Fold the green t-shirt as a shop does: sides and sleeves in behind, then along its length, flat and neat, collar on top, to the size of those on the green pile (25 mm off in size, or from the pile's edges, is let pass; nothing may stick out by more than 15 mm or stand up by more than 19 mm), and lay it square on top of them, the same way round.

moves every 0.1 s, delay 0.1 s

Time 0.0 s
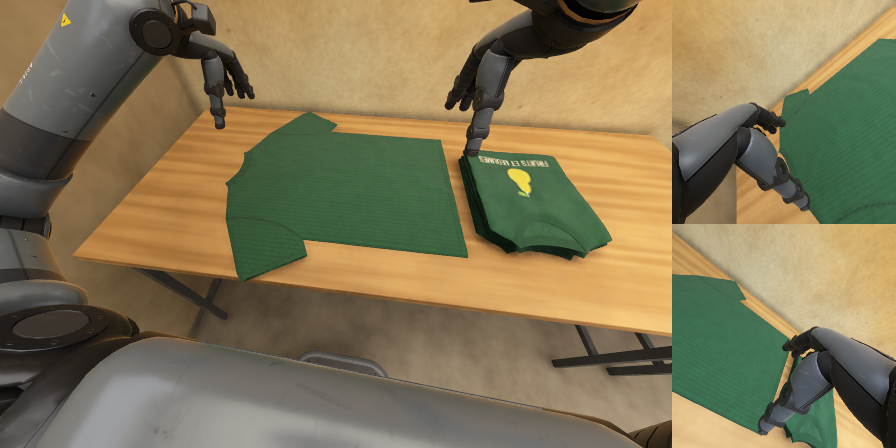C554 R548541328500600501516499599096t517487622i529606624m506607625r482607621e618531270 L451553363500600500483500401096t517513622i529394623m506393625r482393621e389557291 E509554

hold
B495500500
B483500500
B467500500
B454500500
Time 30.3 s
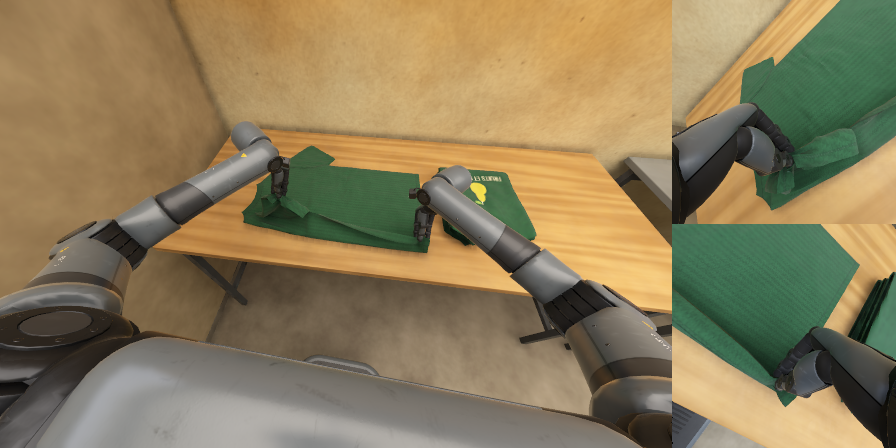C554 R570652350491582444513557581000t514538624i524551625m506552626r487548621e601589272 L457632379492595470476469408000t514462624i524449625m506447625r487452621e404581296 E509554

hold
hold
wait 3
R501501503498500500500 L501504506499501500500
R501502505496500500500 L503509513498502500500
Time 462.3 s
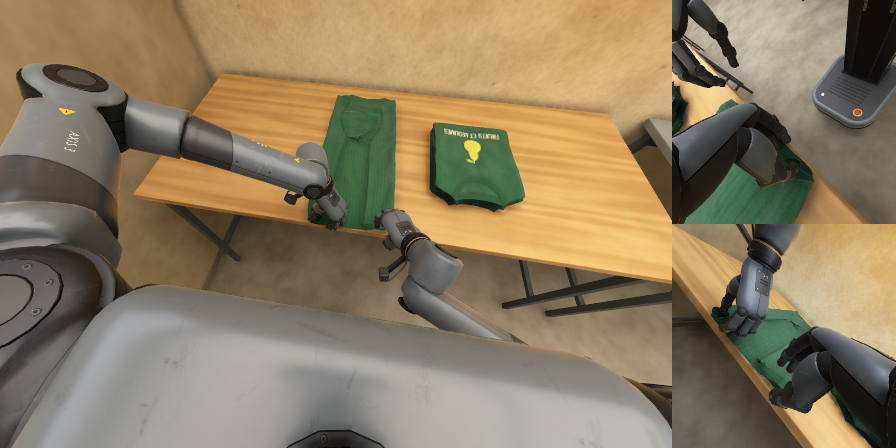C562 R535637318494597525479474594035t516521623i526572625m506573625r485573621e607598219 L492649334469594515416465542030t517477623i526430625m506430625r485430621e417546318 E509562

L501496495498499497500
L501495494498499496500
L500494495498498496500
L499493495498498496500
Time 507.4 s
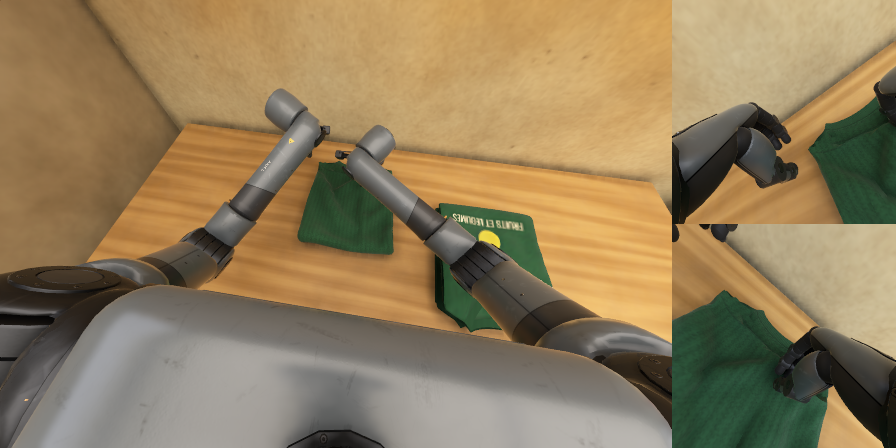C562 R524646372497598480515521597003t517537623i524557624m506557624r486557621e570600280 L482625387500600500485500401031t517477623i526430624m506430625r485430621e435605290 E509562

R503501513499500500500e500489512
R504500514e503486515
R505501515e500488513
R504501515500500500500
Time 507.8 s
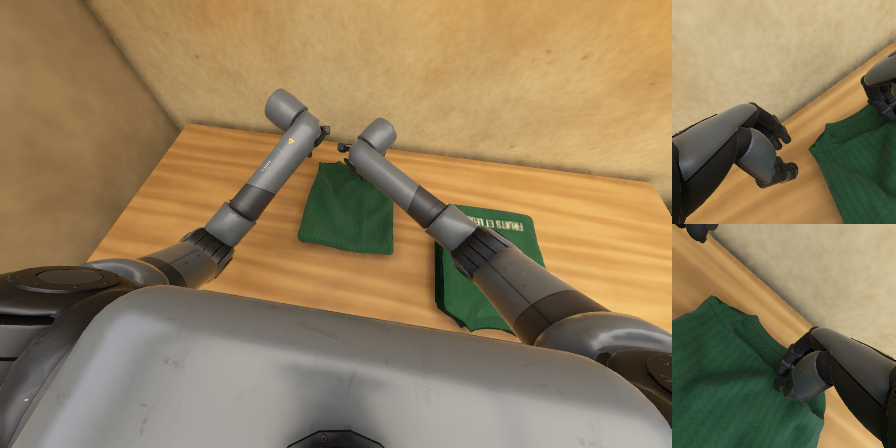C562 R526647378497598478515522596003t517537623i524557624m506557624r486557621e569595285 L482625387500600500485500401031t517477623i526430624m506430625r485430621e435605290 E509562

R503501513499500500500
R502500513
R503500512
R503500511500500500500
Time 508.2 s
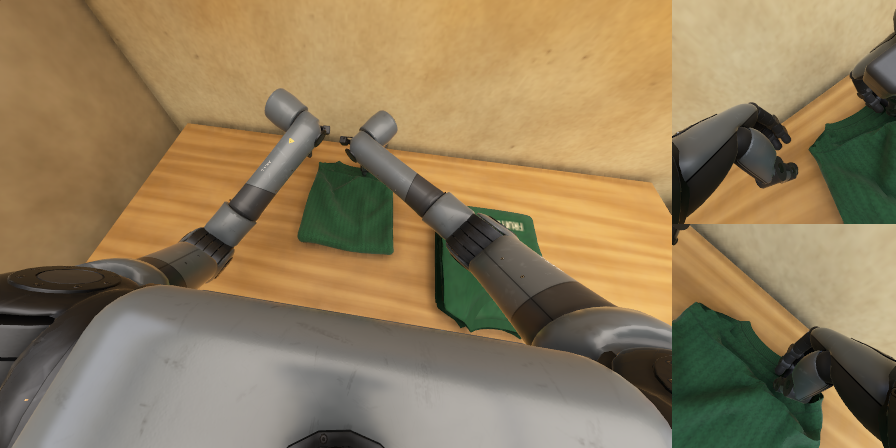C562 R527647384497597477515523596003t517537623i524557624m506557624r486557621e567591290 L482625387500600500485500401031t517477623i526430624m506430625r485430621e435605290 E509562

R503500510
R503499508
R503496507501500500500
R503493505503500500500
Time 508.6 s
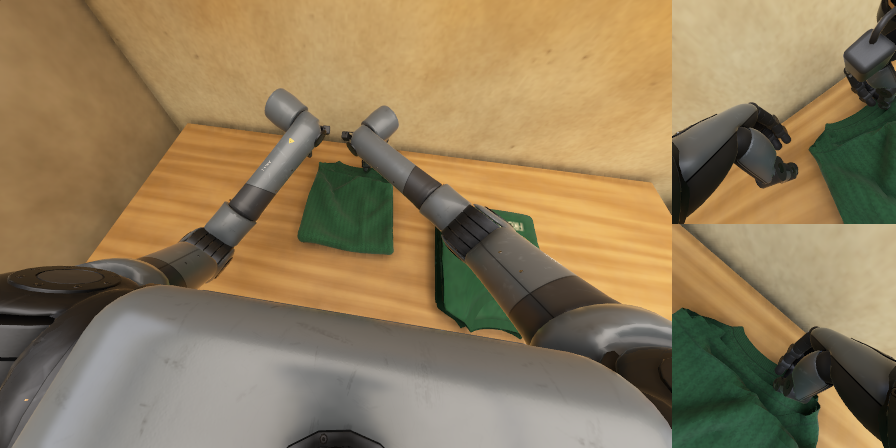C562 R529647388497597477515523596003t517537623i524557624m506557624r486557621e564588292 L482625387500600500485500401031t517477623i526430624m506430625r485430621e435605290 E509562

R504489504505500499500
R505485503505500499500
R506484502504500499500
R506485500504500499500
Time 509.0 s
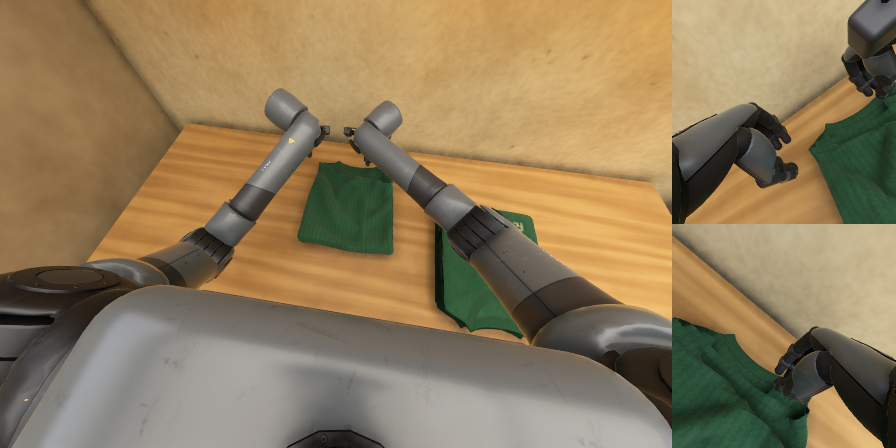C562 R530641390498599484515517598003t517537623i524557624m506557624r486557621e566588292 L482625387500600500485500401031t517477623i526430624m506430625r485430621e435605290 E509562

R506486498504500500500
R507487496504500500500
R511488493504500499500
R512488490503500499500
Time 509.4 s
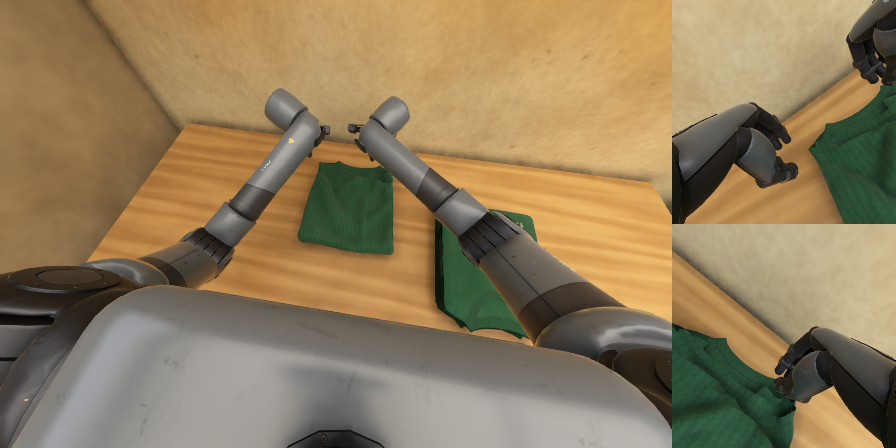C562 R534635389499599490515510598003t517537623i524557624m506557624r486557621e571590290 L482625387500600500485500401031t517477623i526430624m506430625r485430621e435605290 E509562

R514489487503500500500
R515489486503500500500
R517489484503500499500
R519489481503500499500
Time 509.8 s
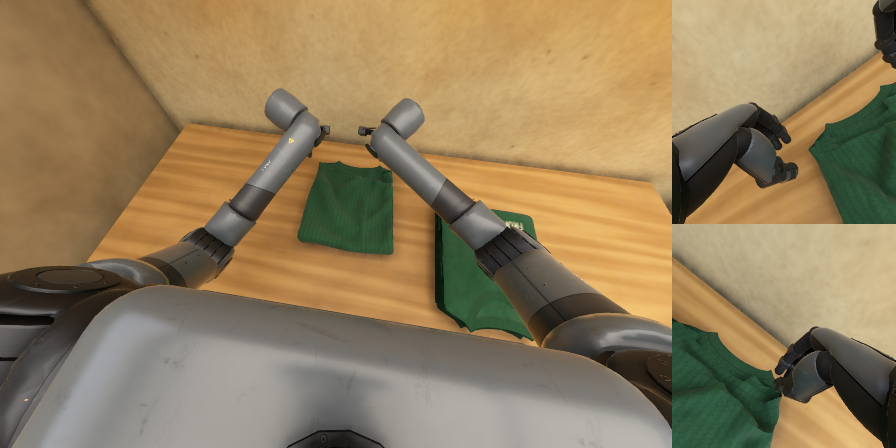C562 R540630384499600495515505599003t517537623i524557624m506557624r486557621e579593284 L482625387500600500485500401031t517477623i526430624m506430625r485430621e435605290 E509562

R520490478503500500500
R519490479503500500500
R512494487
hold
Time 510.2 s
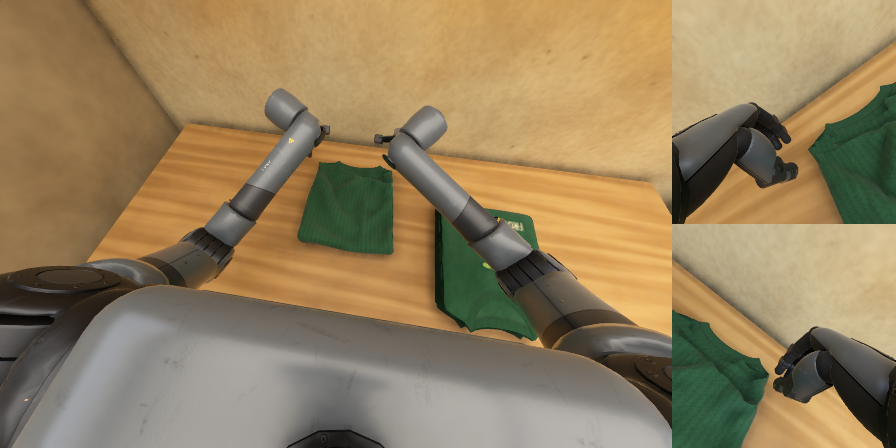C562 R548626376500600500515500599003t517537623i524557624m506557624r486557621e588597275 L482625387500600500485500401031t517477623i526430624m506430625r485430621e435605290 E509562

R500500500500500500500
hold
hold
B499500500
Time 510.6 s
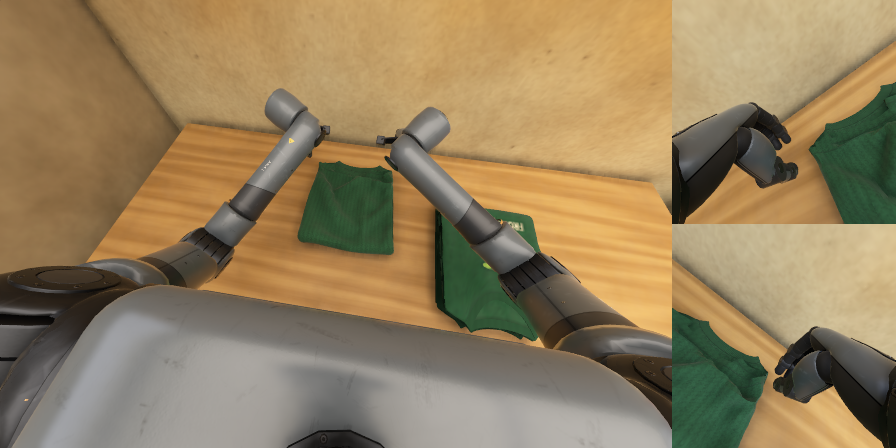C562 R549626375500600500515500599003t517537623i524557624m506557624r486557621e590597273 L482625387500600499485500401031t517477623i526430624m506430625r485430621e435605290 E509562

B491500500
B476500500
B461500500
B451500499
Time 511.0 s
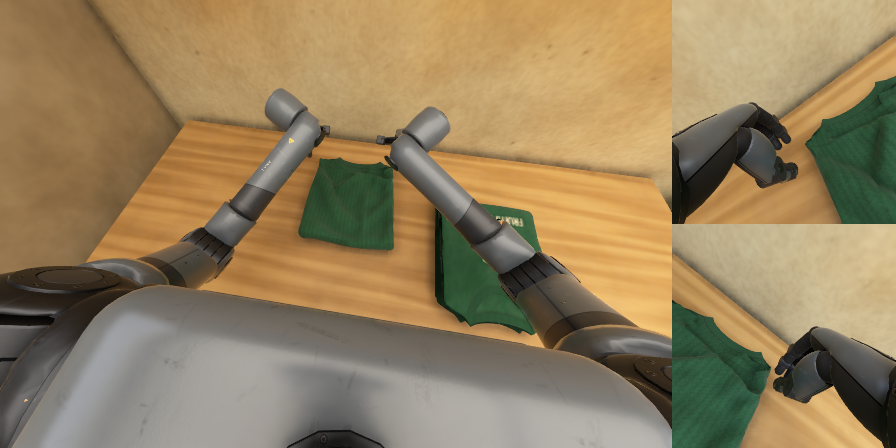C563 R549627374500600499515501599003t517537623i524557624m506557624r486557621e589597273 L482626386500600499485499401031t517477623i526430624m506430625r485430621e435605289 E509562

B448500499
B451500499
B461500500
B476500500
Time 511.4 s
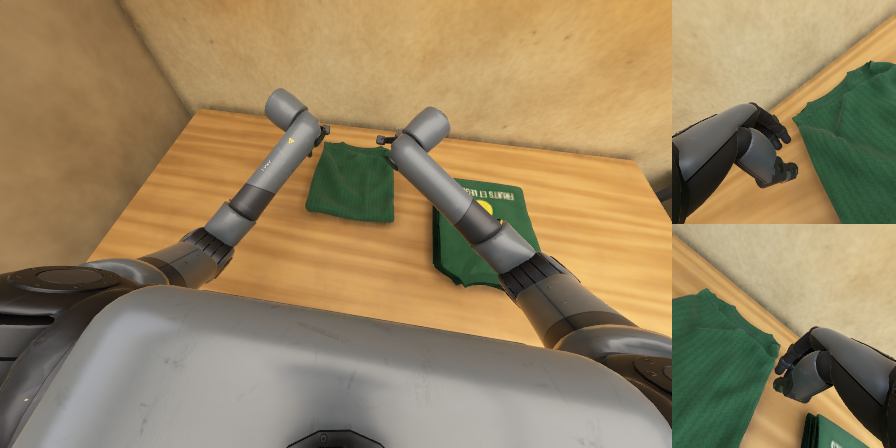C562 R549625376500600501515499599003t517537623i524557624m506557624r486557621e590597278 L482624388500600500485500401031t517477623i526430624m506430625r485430621e435605294 E509562

hold
hold
hold
hold
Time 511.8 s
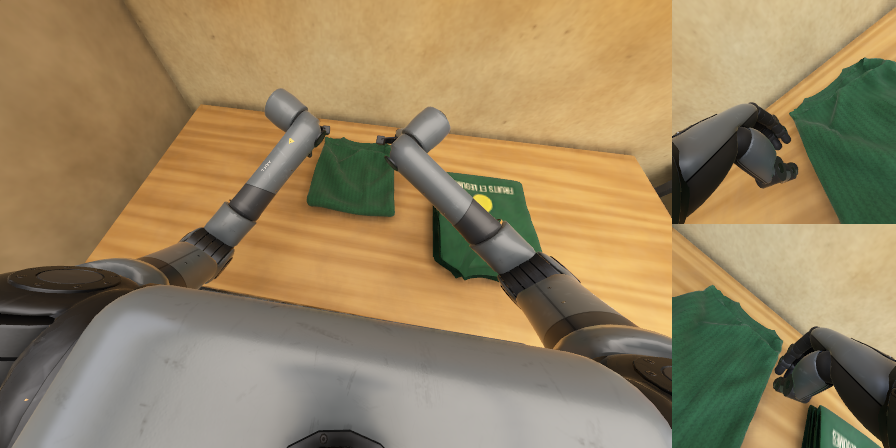C562 R549626375500600500515500599003t517537623i524557624m506557624r486557621e589597273 L482625387500600500485500401031t517477623i526430624m506430625r485430621e435605289 E509562

hold
hold
hold
hold
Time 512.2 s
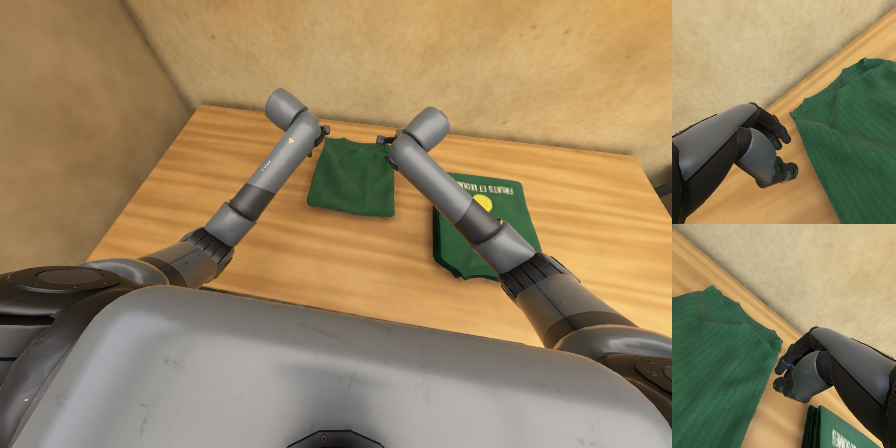C562 R549626375500600501515500599003t517537623i524557624m506557624r486557621e590597274 L482625388500600500485500401031t517477623i526430624m506430625r485430621e435605290 E509562

R500499500 L500499500
R500493499e500493500 L500493499e500493500
R500484499e500485500 L500484500e500484500
R500478500e500479500 L500478500e500479500
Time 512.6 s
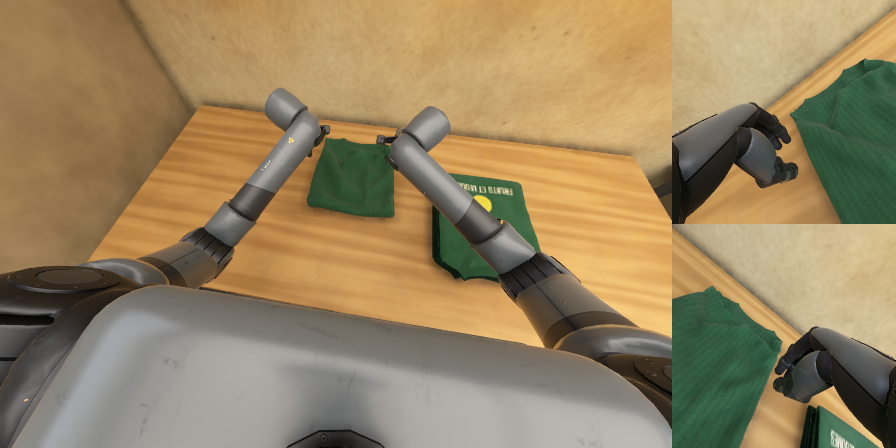C562 R549626375500600500515500599003t517537623i524557624m506557624r486557621e590598273 L482625387500600500485500401031t517477623i526430624m506430625r485430621e435606290 E509562

R500478500e500478501 L500478500e500479500
R500480500e500479500 L500480500e500480500
R500485500e500483499 L500485500e500483499
R500493500
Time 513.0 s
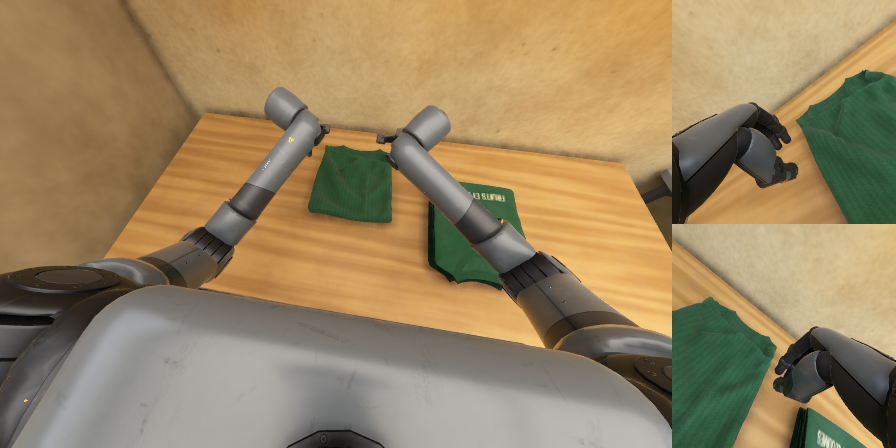C562 R549625375500600500515500599003t517537623i524557624m506557624r486557621e590598274 L482624388500600500485500401031t517477623i526430624m506430625r485430621e435606290 E509562

hold
L500500500
hold
hold
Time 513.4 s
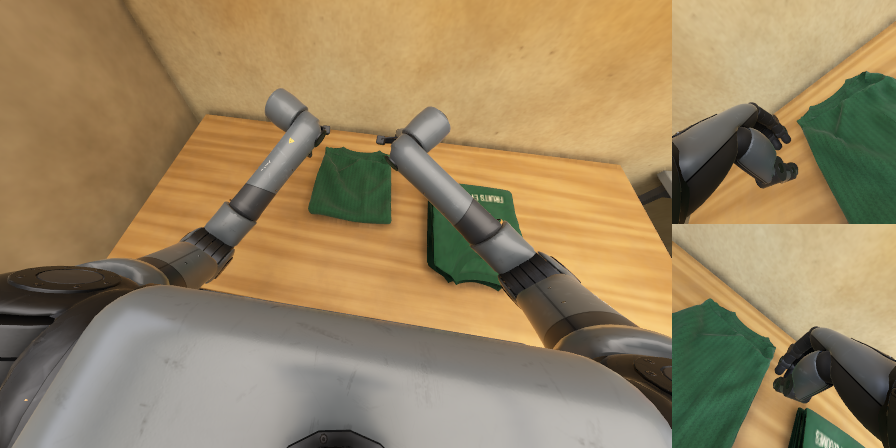C562 R549626375500600500515500599003t517537623i524557624m506557624r486557621e590597273 L482625387500600499485500401031t517477623i526430624m506430625r485430621e435605290 E509562

R496506487t500496500i500504500m500504500r500503500 L501507485t500503500i500496500m500497500r500497500
R491514475t500491500i501510500m500509500r499509500 L502515471t500509500i501491500m500491500r499491500
R490517470t500486500i501514500m500514500r499513500 L502518466t500514500i501486500m500486500r499487500
R490516471t500483500i502517500m500516500r499517500 L502516469t500517500i502484500m500483500r499485500
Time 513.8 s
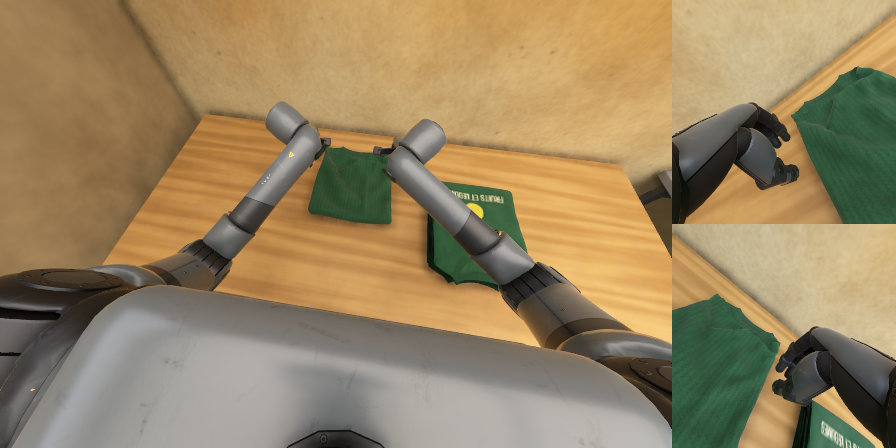C562 R546630368500600500515500599016t517531623i525563624m506563624r486563621e590599269 L483629379500600500485500401042t517482623i526424625m506424625r485424621e433608284 E509562

R491516474t500482500i502517500m500517500r499513501 L503517471t500518500i502483500m500483500r498483500
R492516476t500482500i502517500m500518500r499515501 L502517473t500513500i501488500m500487500r499487500
R493516477t500482500i502517500m500518500r498517500 L502517475
R493515478t500485500i501514500m500515500r498517499 L502515476500501500500
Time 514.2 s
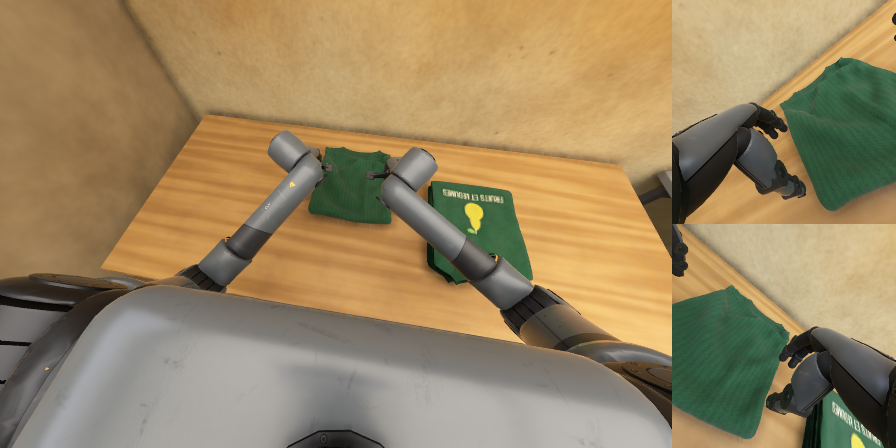C562 R542637357500600501515499599060t517509624i527585625m506585624r484583622e591604260 L484636367500600500485500401081t516502624i528405625m506404625r483405622e431613273 E509562

R494514480i501509500 L502515478i500499500
R495514482e502503488 L501515480
R495514484e502502489 L502514483
R497513486499501500500 L502514485
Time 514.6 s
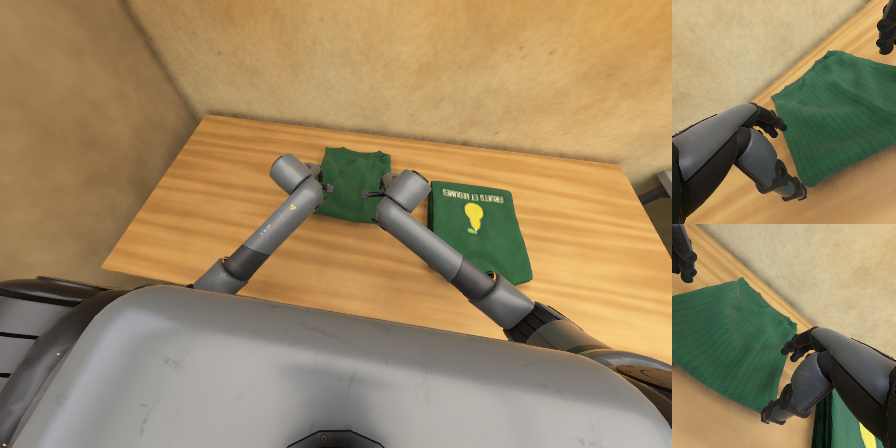C562 R540643349500600501515499599083t517497623i528597625m506597624r483596621e591607253 L485643358500600500484500401084t516503623i528403625m506403625r483403621e429615263 E509562

R497513487 L501513486
R497512489 L501513486
R497512490 L501512488
R498512490 L501511490
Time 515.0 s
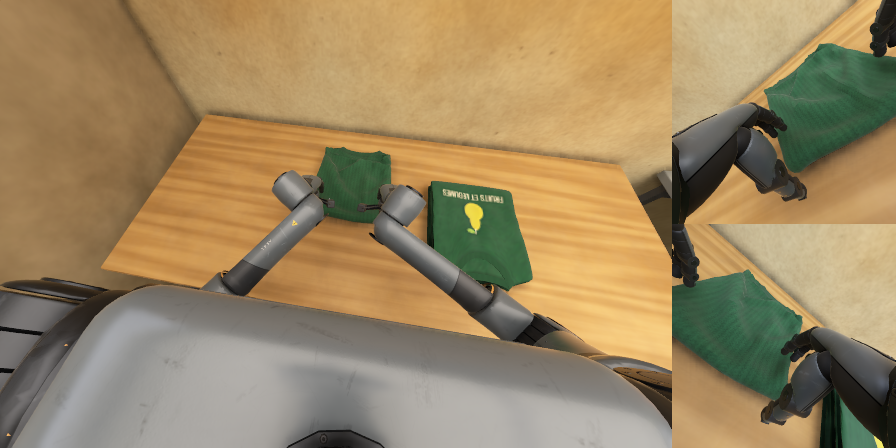C562 R539649343500600500516500599084t517497623i528597625m506597624r483597621e591608249 L485649352500600500484500401084t516503623i528403625m506403625r483403621e428616257 E509562

R498511491 L501511491
R498511492 L501511492
R499510494 L500511493
R499510495 L500510494
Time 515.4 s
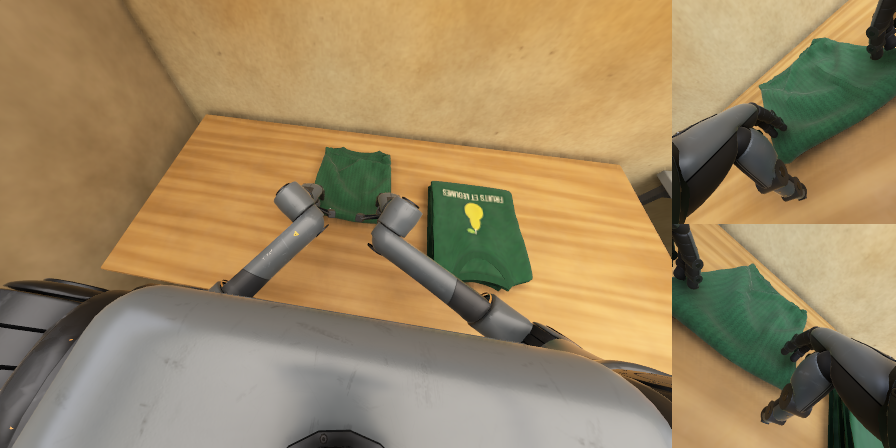C562 R538654339500600500516500599084t517497623i528597625m506597624r483597621e591609245 L485654348500600500484500401084t516503623i528403625m506403625r483403621e428616253 E509562

R499506497
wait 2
L500500500
hold
R501500501 L500501501
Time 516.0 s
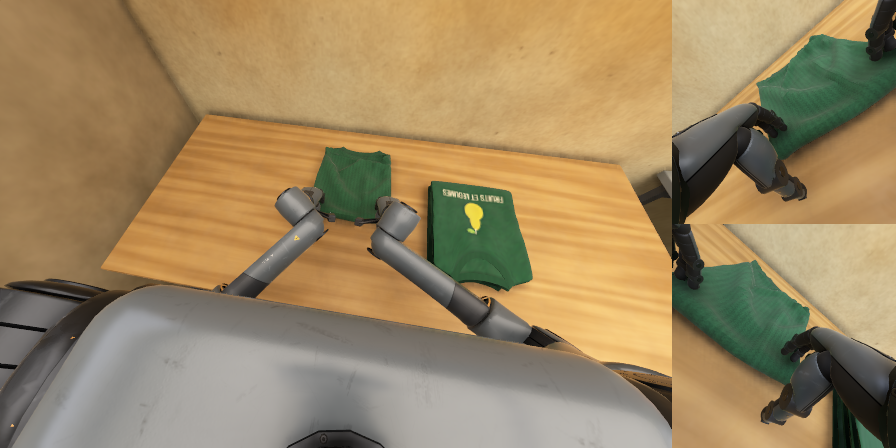C562 R537656338500600500516500599084t517497623i528597625m506597624r483597621e591609243 L486656347500600500484500401084t516503623i528403625m506403625r483403621e427616251 E509562

hold
hold
hold
R500500500 L500500500
R500505500 L500505500
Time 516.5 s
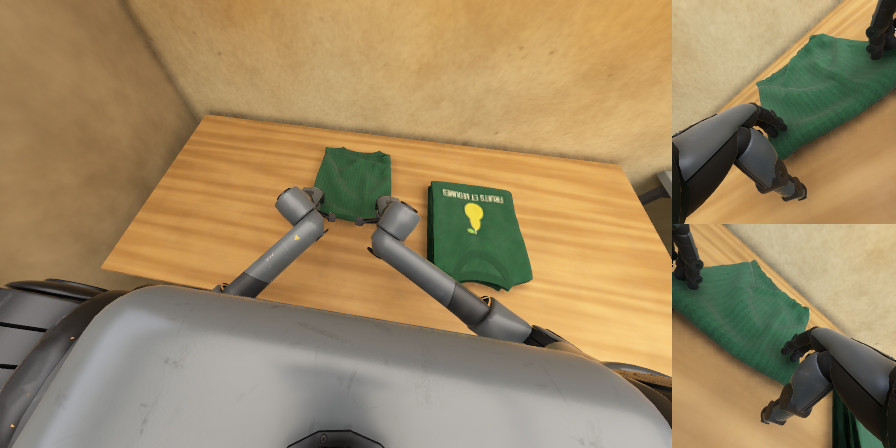C562 R538656339500600500516500599084t517497623i528597625m506597624r483597621e591609243 L486656347500600500484500401084t516503623i528403625m506403625r483403621e428616251 E509562

R500511500 L500511500
R500513500 L500512499
R499511500 L500510499
R500509500
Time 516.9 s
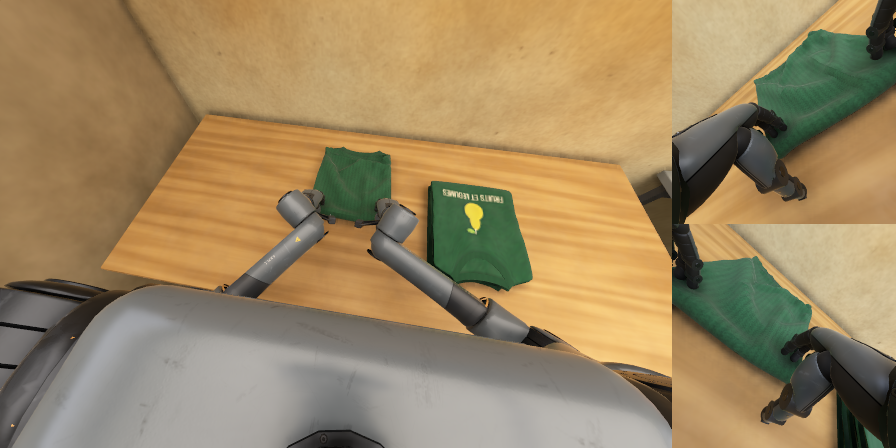C562 R538660339500600500516500599084t517497623i528597625m506597624r483597621e590610243 L485660347500600500484500401084t516503623i528403625m506403625r483403621e428616251 E509562

R500508500 L500502500
R500505500 L500501500
R500503500 L500501500
hold
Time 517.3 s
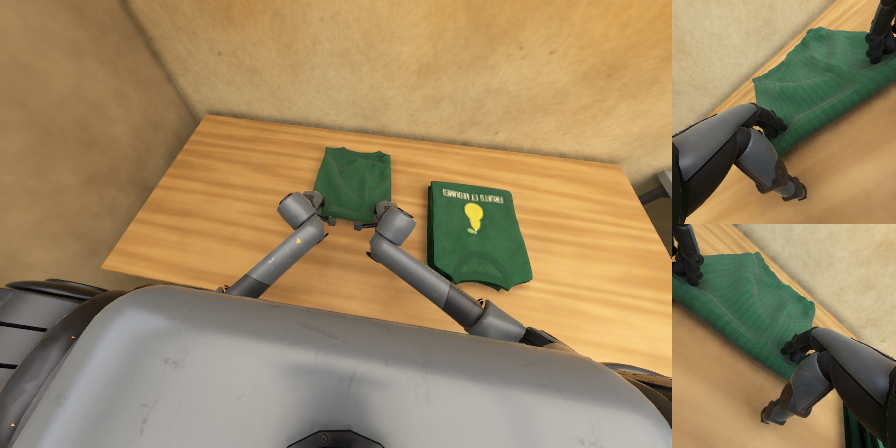C562 R538663339500600500516500599084t517497623i528597625m506597624r483597621e589610243 L486661347500600500484500401084t516503623i528403625m506403625r483403621e428616251 E509562

L500501500
R500501499 L500501500
L500501500
R500501500 L500501500
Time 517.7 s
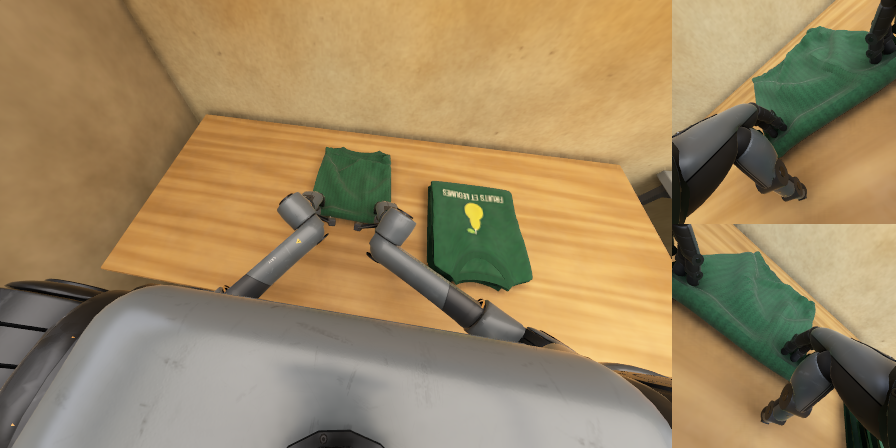C562 R538663339500600500516500599084t517497623i528597625m506597624r483597621e589610243 L486662347500600500484500401084t516503623i528403625m506403625r483403621e428616251 E509562

L500501500
R500501500 L500501500m500501500
R500502500 L500501500
L500501500
